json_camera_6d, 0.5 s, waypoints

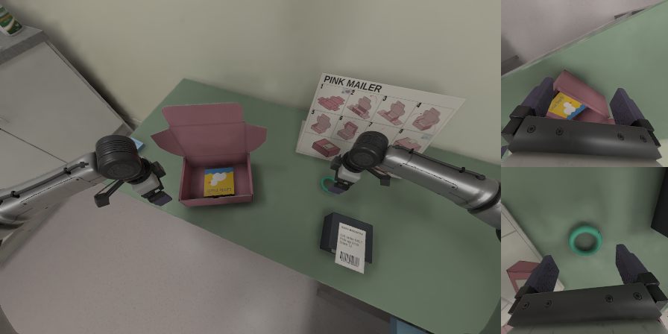R 305 36 589, -1 47 88, -37 82 -44, 94. L -283 61 513, 0 47 88, -56 -73 39, 94. Base. Head 0 62. Camera 607, 0 -47 -88
{"right": {"position": [0.305, 0.036, 0.589], "rotation": [0.930, 0.329, -0.165, -0.368, 0.818, -0.441], "gripper": 0.094}, "left": {"position": [-0.283, 0.061, 0.513], "rotation": [-0.827, 0.496, -0.264, -0.562, -0.728, 0.393], "gripper": 0.094}, "base": [0.000, 0.000, 0.000], "head": [0.002, 1.081]}

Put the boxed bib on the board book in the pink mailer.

{"right": {"position": [0.305, 0.036, 0.589], "rotation": [0.930, 0.329, -0.166, -0.368, 0.818, -0.441], "gripper": 0.094}, "left": {"position": [-0.399, 0.037, 0.536], "rotation": [-0.674, 0.650, -0.351, -0.739, -0.593, 0.320], "gripper": 0.094}, "base": [0.000, 0.000, 0.000], "head": [0.005, 1.080]}
